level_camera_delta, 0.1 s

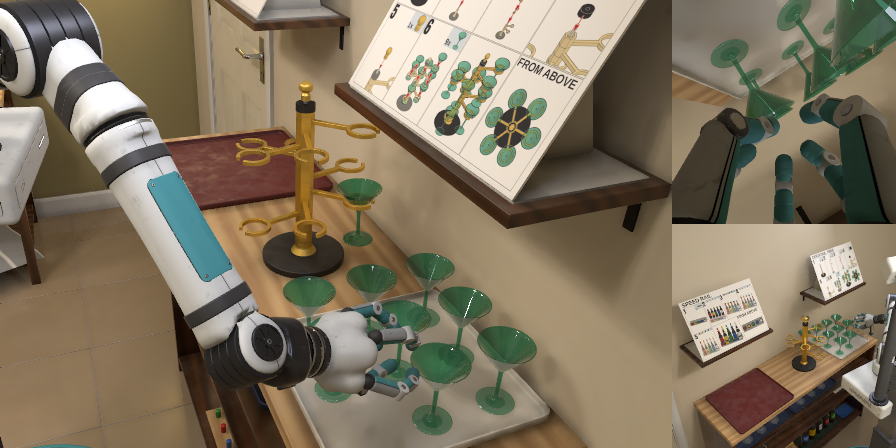R 101 574 684, 72 43 55, 34 -90 26, 31, tips 0 -21 146, 35 -11 146, 15 20 146, -15 20 147, -35 -11 147. Base. Camera 1587, 2 49 87, 100 -4 0

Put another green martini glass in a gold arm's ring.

R509514481500508499499t500500500i500500500m500500500r500500500l500500500 B500500500
